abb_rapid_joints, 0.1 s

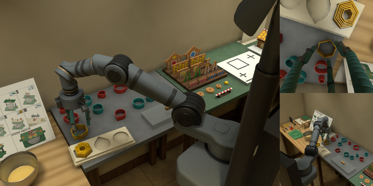R joints -14 -13 58 54 -23 80 -39, 650 260 49, -1 0 -100, -68 73 1, 78. Torso joints 723. Base. Camera -233 677 944, 59 -53 -61, -68 -73 -2
MoveAbsJ [-13.9,-12.8,58.4,54.1,-22.5,80.2,-39.4], vmax, fine, tool0;
g_MoveTo 78.0;
Set_torso [722.8];
Set_base [0.0,0.0,0.0];

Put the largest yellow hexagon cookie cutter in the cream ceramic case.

MoveAbsJ [-13.7,-13.1,58.9,54.7,-22.0,78.6,-39.2], vmax, fine, tool0;
Set_base [0.0,-0.2,0.0];
